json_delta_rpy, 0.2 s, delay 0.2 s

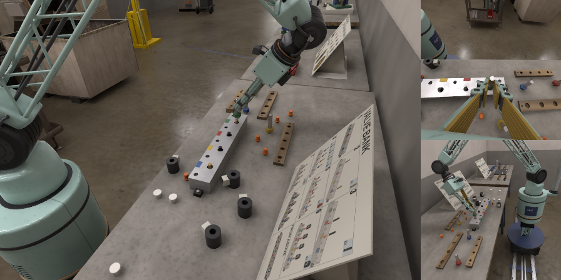R 550 -472 135, 10 58 -81, 99 -16 1, 14. Base. Camera -244 -726 582, 73 36 -59, 40 -92 -7

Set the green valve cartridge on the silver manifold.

{"arm": {"position": {"x": -0.2, "y": -0.1, "z": -7.2}, "grip": 0.00}}
